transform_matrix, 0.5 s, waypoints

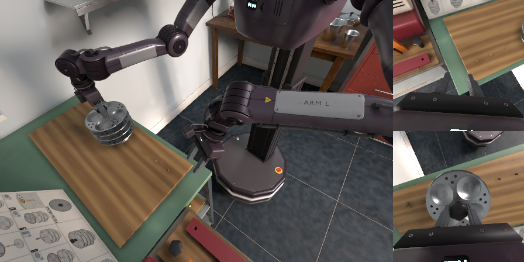R 645 -327 973, 0 0 -100, 0 100 0, 38. L 513 94 947, 48 -14 -86, -28 -96 0, 42. Base. Camera 659 354 1460, -35 -53 -77, -77 63 -9
right matrix: -1.000 -0.003 0.004 0.645 -0.003 1.000 -0.003 -0.327 -0.004 -0.003 -1.000 0.973; gripper: 0.038
left matrix: 0.828 -0.284 0.483 0.513 -0.246 -0.959 -0.143 0.094 0.504 0.000 -0.864 0.947; gripper: 0.042
base: 0.000 0.000 0.000

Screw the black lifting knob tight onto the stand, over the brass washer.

right matrix: -0.956 -0.295 0.002 0.644 -0.295 0.956 0.006 -0.326 -0.004 0.005 -1.000 0.971; gripper: 0.053
left matrix: 0.828 -0.285 0.483 0.513 -0.246 -0.959 -0.142 0.093 0.504 -0.001 -0.864 0.947
